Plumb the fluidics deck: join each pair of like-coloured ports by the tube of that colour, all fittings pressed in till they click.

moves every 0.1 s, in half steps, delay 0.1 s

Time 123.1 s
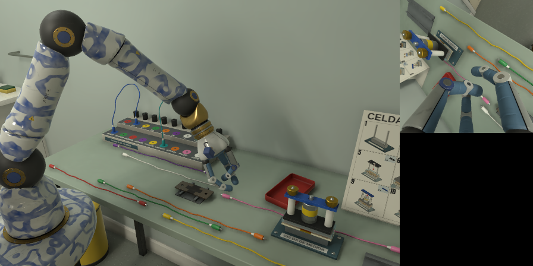C525 R519629430552580469431560541023t500521619i517509646m484509646e429526433

R519582472489490481500
R512568481495494486500
R506548492498496493500
R504528495498498496500
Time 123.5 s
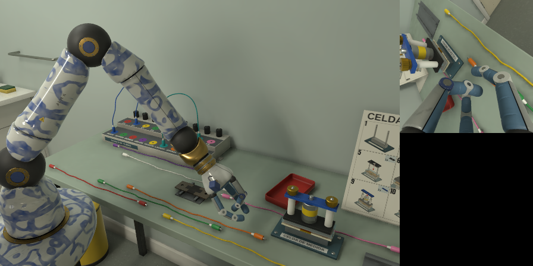C525 R522645424562572468436570533023t500522619i517509646m484509646e439533439

R501512498
hold
hold
R505506496500504500500
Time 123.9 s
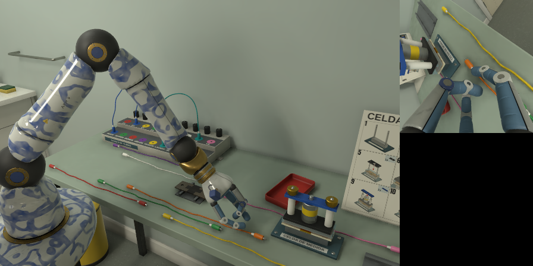C525 R522648424563571468437571532023t500521619i517509646m484509646e440534439

R509514495500508500500
R513524493500512500500
R513532493500514500500
R511530496500510500500
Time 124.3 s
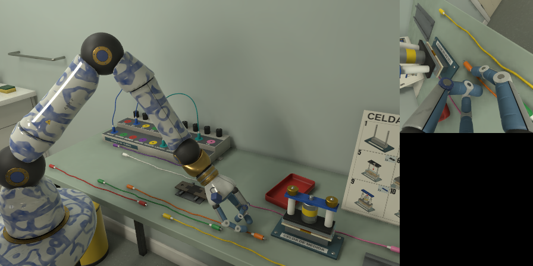C525 R525652422561571463439571536023t500522619i517509646m484509646e444539441

R507524498500506500500
R501514498
R500508500
hold
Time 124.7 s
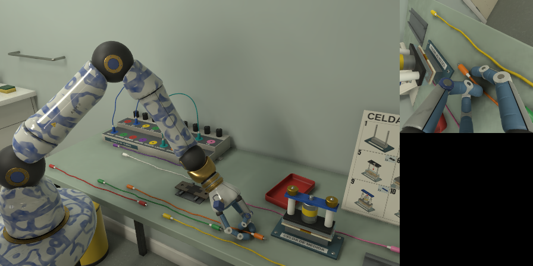C525 R526656421559571461441571539023t500522619i517508646m484509646e447542442

Ri500503501m499502501
Ri500505502m499504502
Ri500507502m499505502
Ri500508502m499506502
R500506500i501509502m498507502
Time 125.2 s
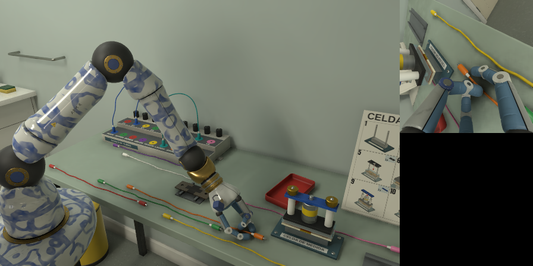C525 R526656421559571461441571539023t500521619i516509647m484509647e447542442

R500508500
hold
Ri501501500m500501500
hold
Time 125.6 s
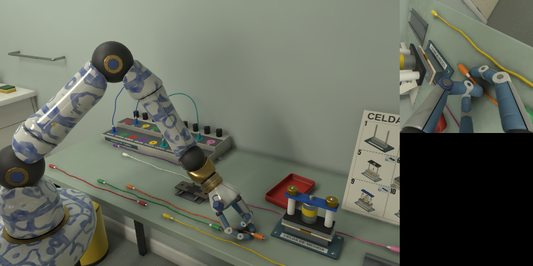C525 R526656421559570461441571539023t500522619i516508647m484509647e447542442

Ri502503500m499502500
Ri492498500m509497500
Ri480491490m519491491
hold
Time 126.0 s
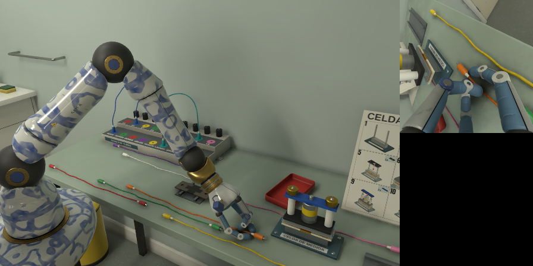C525 R526657421559571461441571539011t500522619i509504645m491504645e447543442

hold
Ri489498494m511498495
Ri489499495m510499496
Rt500500499
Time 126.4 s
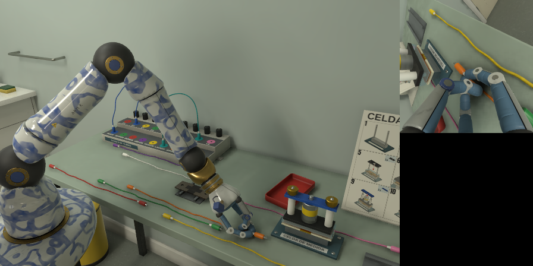C525 R526657421559571461441571539008t500521620i508501643m493501643e447543442

Rt500500498
Rm510499495
hold
hold
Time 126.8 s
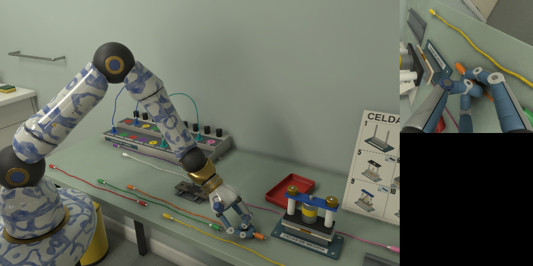C525 R526657421559571461441571539008t500521618i508501643m493501643e447543442

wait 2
Rt500500502i484494487m515494488
Ri483494487m516494488
Rt500501499
Ri484498490m515498491
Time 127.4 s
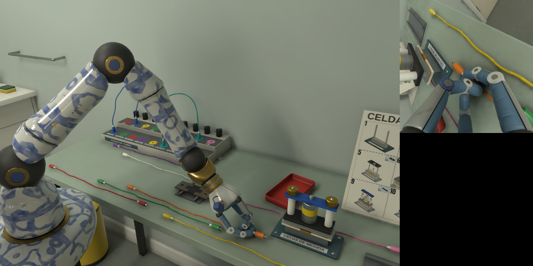C525 R526657421559571461441571539008t500521620i507498641m493498641e447543442

hold
Rm514499491
Ri485498491
hold
hold
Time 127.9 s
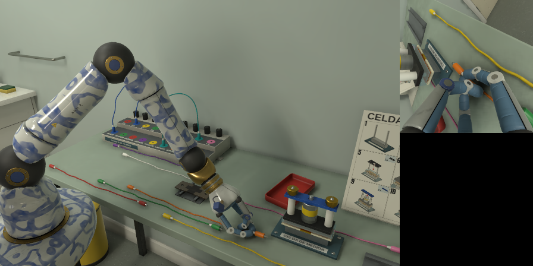C525 R526657421559571461441571539008t500522618i507498641m493498641e447543442

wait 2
R499492502
R496482502
R493460502502500501500
R489438504504502505500
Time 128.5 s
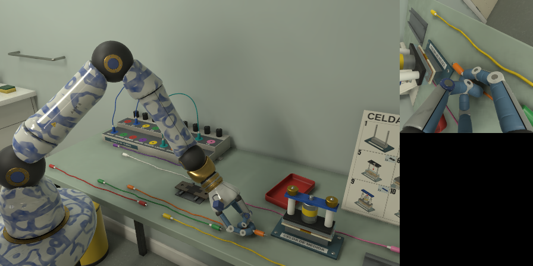C525 R525654422559571461441571539008t500522618i507498641m493498641e444539441

R485418506507506510500
R481406508511510516500
R476398512513510520500
R467398517516510522500
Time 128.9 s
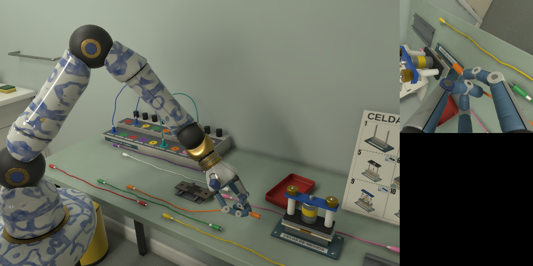C525 R522636423551577463438563546008t500522617i507498641m493498641e432528433

R452408526516510522500
R439422534516510522500
R426442541517512521500
R415460545517512521500
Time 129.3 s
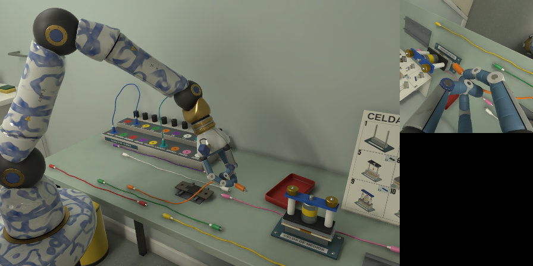C525 R510617430537588469433548557008t500522618i507498641m493498641e419520427

R408478551517510521500
R406490554517510521500
R404498553517512521500
R403500551518512519500
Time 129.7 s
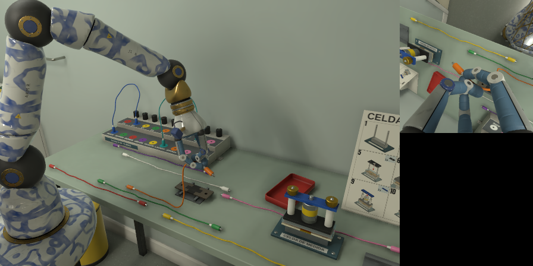C525 R490613441523595478433531567008t500522617i507498641m493498641e408516426

R403500551520512520500
R403500551520510520500
R404502550518510519500
R403500551519510517500
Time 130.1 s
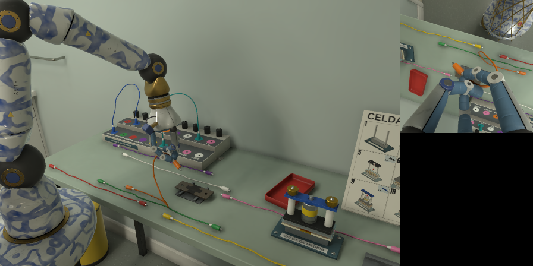C525 R469613452509599490436513575008t500522617i507498641m493498641e398514425

R403500551521512519500
R403500551521512519500
R404500553519510517500
R409500556519510517500
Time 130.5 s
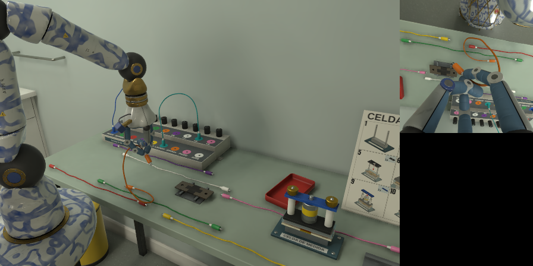C525 R448613464498600505442495581008t500522617i507498641m493498641e387513423

R420502568522510517500
R438502581522510517500
R471500591521510516500
R503500598522512514500
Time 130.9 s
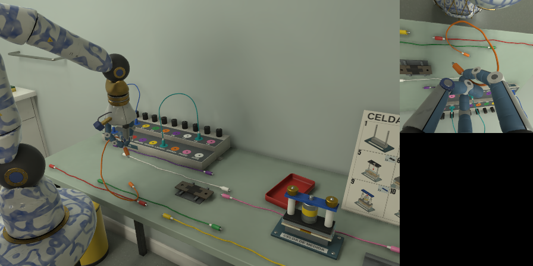C525 R433613480488597520449477583008t500522617i507498641m493498641e386513423

R533502596525512514500
R552502590523512513500
R563502589523510513500e594518529
R569504588524510511500e596524526
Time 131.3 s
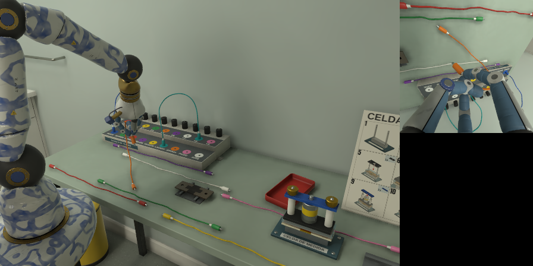C525 R440613501482591536459460582008t500522618i507498641m493498641e404515430

R569504584524512511500
R568506585524512511500
R565516586524512508500
R565528583524512508500
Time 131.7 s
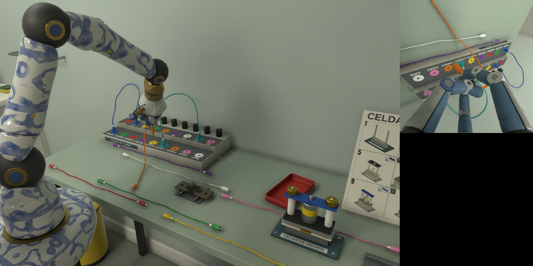C525 R455614520478582552469443576008t500522617i507498641m493498641e423523436

R556542571524512508500
R548556559522512507500
R534558541518510503500
R521554526512506501500
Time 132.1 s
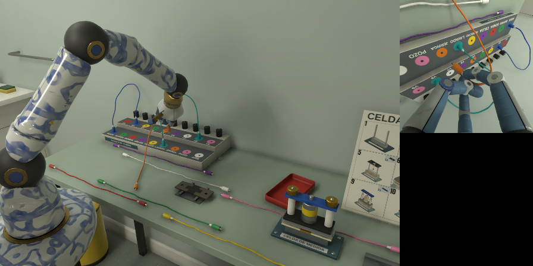C525 R466623535478572566478430568008t500522617i507498641m493498641e439534440

R510540513506504502500
R505524506
R503510502
hold
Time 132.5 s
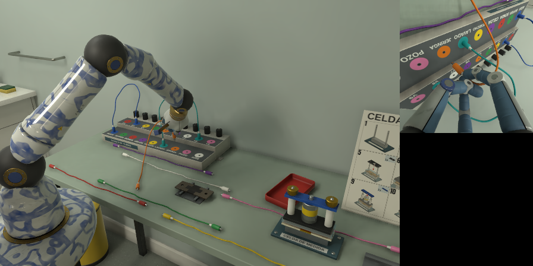C525 R468630537479569569480428566008t500522617i507498641m493498641e444538441

hold
hold
hold
hold
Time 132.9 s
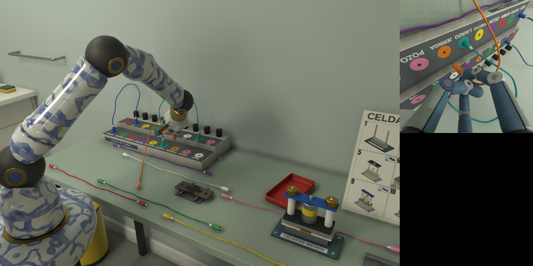C525 R468630538479569569480428566008t500522617i507498641m493498641e444539441

hold
hold
R497510498
R495520496
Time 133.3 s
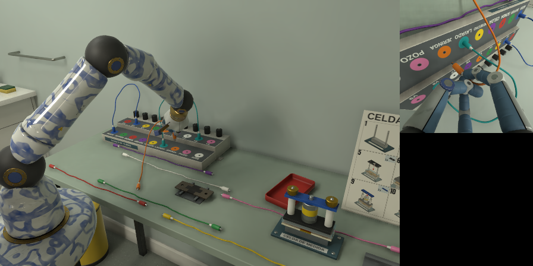C525 R468630537479569569480428566008t500522618i507498641m493498641e444539441

R497532498
R497538498
R499532502501500498500
R500522503
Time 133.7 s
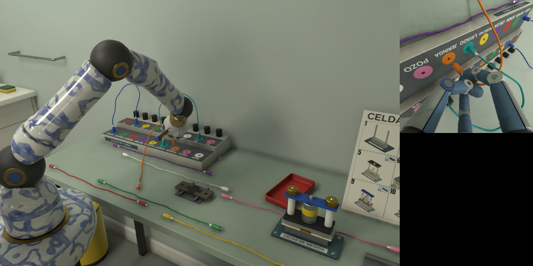C525 R467637537479569569480428566008t500522617i507498641m493498641e448543441

R500514503
R500508503
hold
R502504501
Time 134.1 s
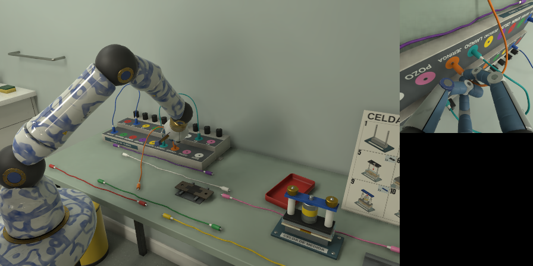C525 R468640538480569570480427566008t500522617i507499641m493498641e449544441

hold
hold
Rt500500499
hold
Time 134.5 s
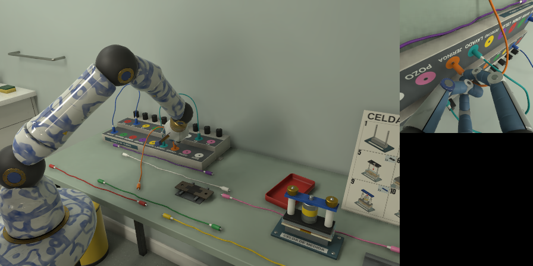C525 R468640538480569570480427566008t500522617i507499641m493499641e449544441

R501508496
R503514492t500500501
R503520492
R502524494t500499502m515497491
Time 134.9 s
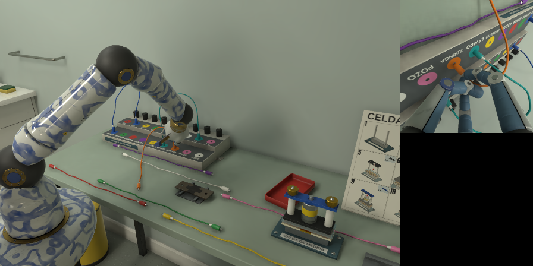C525 R468641536480569570480427566008t500522617i507500641m493500641e450545440

hold
R499514502499500502500
Rt500500501
Rt500501498
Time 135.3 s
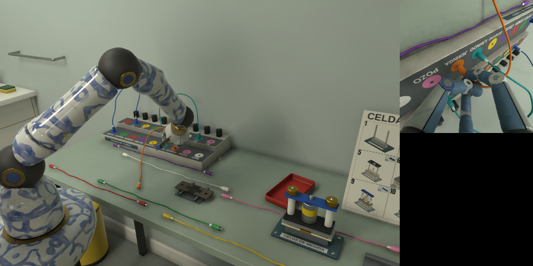C525 R468642536479568570480427565008t500521619i507502642m493503642e451546440

hold
hold
hold
Rt500500501
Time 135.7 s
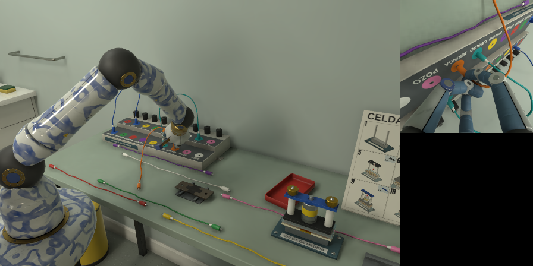C525 R468642536479568570480427565009t500522617i507502642m493503642e451546440

hold
R501510498
R504514495
R503520492
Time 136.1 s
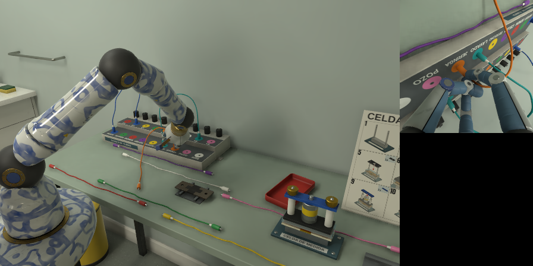C525 R468643536479568570480427565009t500522618i507502642m493503641e451546440

R503526492
R503528492
R504526495
R501522498t500500499
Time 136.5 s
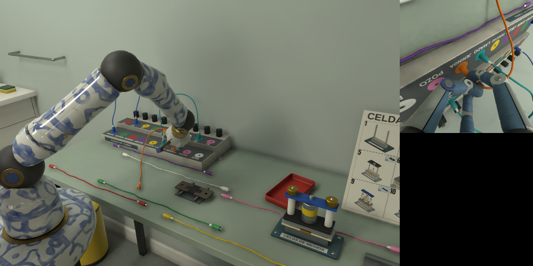C525 R469644534479568571480426565014t500522618i508508643m492509643e453548438

hold
Rt500499500
R499516502t500499501
R499506504t500500502
R498496509t500500502
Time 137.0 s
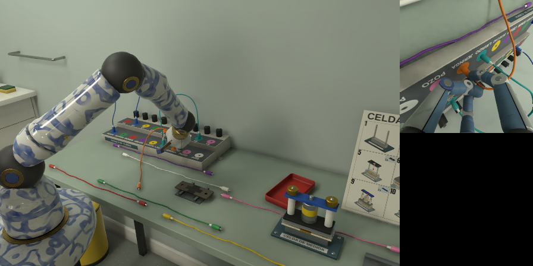C525 R469644534479568571480426565014t500521618i508508643m492509643e452547438

R498488509
R498484506
R499488502i485496491m516496490
R500492500i485500491
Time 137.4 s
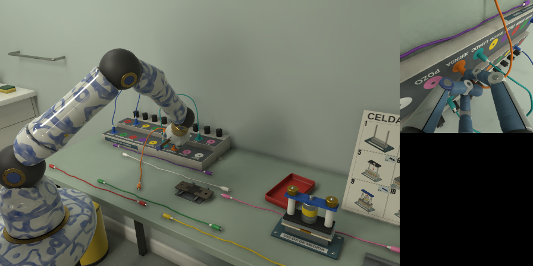C525 R468642536479569570480427566008t500521620i507498641m492500642e450545440

Rt500500499i485500492
Rt500500498m516499491
Ri485500492
Ri509505502m491505502
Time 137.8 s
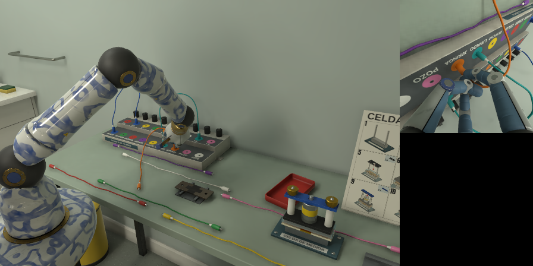C525 R468642536479569570480427566008t500521618i507499641m493499642e450545440

Ri512506500m489506500
Rt500500501i511505499m489506499
Ri511507502m489508502
Rt500500501i503506504m496505504
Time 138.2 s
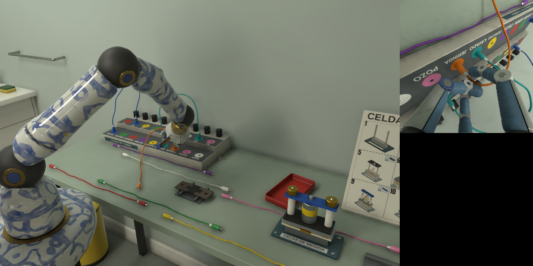C525 R469641536479569570480427566023t500521618i518505641m482506641e450545440

Rt500500502i500504505m500504505
Rt500500501i497502503m503501503
hold
hold
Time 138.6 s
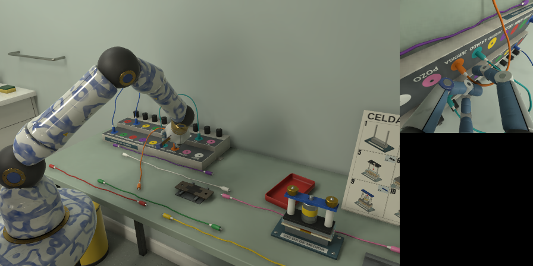C525 R469641536479569570480427566025t500522619i518509646m482509646e450545440

Rm501500500
hold
hold
hold
R501494496
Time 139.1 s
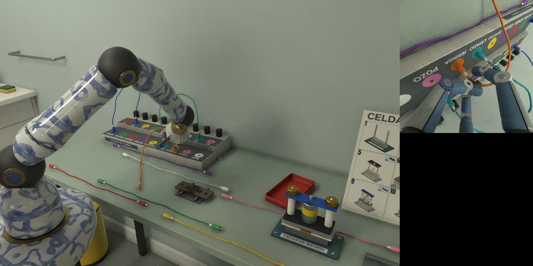C525 R468641536479569570480427566024t500521619i517509646m483509646e450545440

R503486490
R503474480
R502460471496500499500
R496444466484502495500
